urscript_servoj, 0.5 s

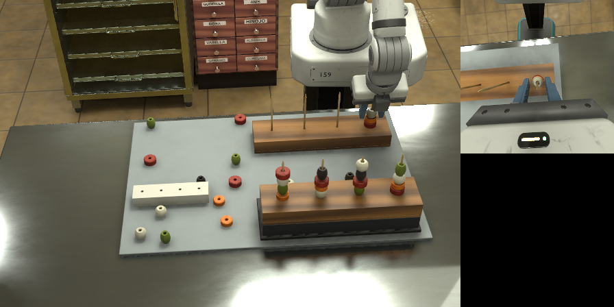R joints -7 24 121 1 57 1, 414 46 983, -37 -4 -93, -9 100 0, 32. Torso joints 554. Camera 1651 -162 1930, -75 -7 -65, -6 100 -4
servoj([-0.1233, 0.4231, 2.1135, 0.0132, 0.9901, 0.0191])
rq_move(181)
set_torso([0.554])

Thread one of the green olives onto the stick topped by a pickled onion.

servoj([-0.1241, 0.3844, 2.1070, 0.0119, 1.0340, 0.0213])
